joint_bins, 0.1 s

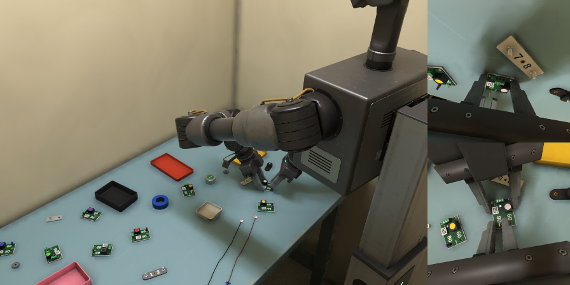R joints 6 15 -60 122 4 -84 23, 344 -3 35, 40 30 -86, 59 -80 0, 13. L joints 66 11 -98 82 -66 7 15, 387 16 15, -40 -30 -87, 59 -81 0, 44. Torso joints 813. Base. Camera -436 889 954, 66 -52 -54, -61 -79 1

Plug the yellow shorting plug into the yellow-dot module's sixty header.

127 128 129 127 128 130 127 30 128 128 128 128 128 128 128 79 128 128 128 128
